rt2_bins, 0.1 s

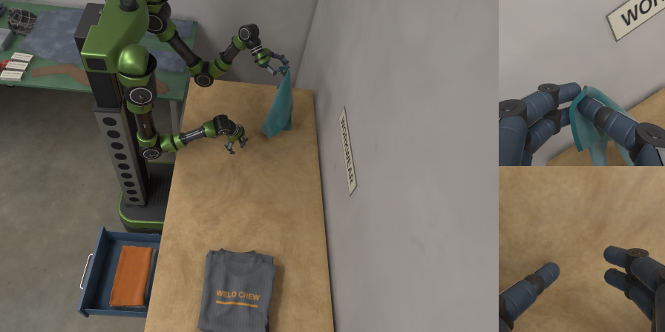R 484 -122 934, 11 0 -99, -85 -52 -9, 40, tips 0 -29 145, 12 28 147, -12 28 146. L 684 99 1283, 93 -17 -34, -35 -75 -56, 0, tips 0 5 141, 12 -9 145, -12 -7 144. Base. Camera 383 -1261 2432, 9 56 -82, 99 -1 10

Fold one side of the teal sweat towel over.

0 128 128 128 128 128 128 174 128 128 128 128 128 128 128 128 128 128 128 128 128 128 128 255 128 128 128 128 128 128 128 128 128 128 128 128
